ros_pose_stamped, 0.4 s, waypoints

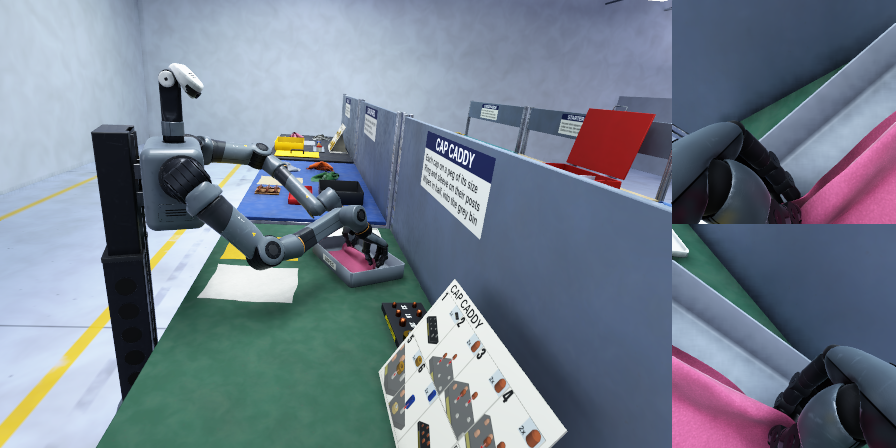R 710 -131 53, 0 0 -100, 100 4 0, 1, tips 18 40 122, 24 57 124, 6 58 124, -13 53 121. L 702 64 49, 0 0 -100, -100 -5 0, 0, tips 18 -38 122, 24 -54 125, 6 -54 123, -14 -43 57. Base. Camera 77 -1334 665, 35 88 -33, 94 -35 6
right_pose: {position: {x: 0.7103, y: -0.1306, z: 0.0527}, orientation: {x: -0.692, y: -0.722, z: -0.001, w: 0.002}}
right_gripper: {position: 0.0012}
right_thumb: {thumb_x: 0.0177, thumb_y: 0.0398, thumb_z: 0.1215}
right_index: {index_x: 0.0244, index_y: 0.0566, index_z: 0.1245}
right_middle: {middle_x: 0.0056, middle_y: 0.0584, middle_z: 0.1239}
right_ring: {ring_x: -0.0131, ring_y: 0.0526, ring_z: 0.1207}
left_pose: {position: {x: 0.7024, y: 0.0637, z: 0.0491}, orientation: {x: 0.724, y: -0.690, z: -0.001, w: 0.001}}
left_gripper: {position: 0.0000}
left_thumb: {thumb_x: 0.0179, thumb_y: -0.0381, thumb_z: 0.1224}
left_index: {index_x: 0.0241, index_y: -0.0537, index_z: 0.1249}
left_middle: {middle_x: 0.0056, middle_y: -0.0538, middle_z: 0.1229}
left_ring: {ring_x: -0.0136, ring_y: -0.0429, ring_z: 0.0566}
base: {forward: 0.0000, left: 0.0000, turn_left: 0.000}

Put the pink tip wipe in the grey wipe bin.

right_pose: {position: {x: 0.7151, y: -0.1305, z: 0.0373}, orientation: {x: -0.693, y: -0.721, z: -0.002, w: 0.002}}
right_gripper: {position: 0.0000}
right_thumb: {thumb_x: 0.0188, thumb_y: 0.0529, thumb_z: 0.1163}
right_index: {index_x: 0.0234, index_y: 0.0458, index_z: 0.1202}
right_middle: {middle_x: 0.0056, middle_y: 0.0539, middle_z: 0.1220}
right_ring: {ring_x: -0.0132, ring_y: 0.0524, ring_z: 0.1207}
left_pose: {position: {x: 0.7077, y: 0.0645, z: 0.0339}, orientation: {x: 0.724, y: -0.690, z: 0.000, w: 0.000}}
left_thumb: {thumb_x: 0.0192, thumb_y: -0.0540, thumb_z: 0.1164}
left_index: {index_x: 0.0232, index_y: -0.0425, index_z: 0.1205}
left_middle: {middle_x: 0.0056, middle_y: -0.0480, middle_z: 0.1199}
left_ring: {ring_x: -0.0133, ring_y: -0.0421, ring_z: 0.0573}
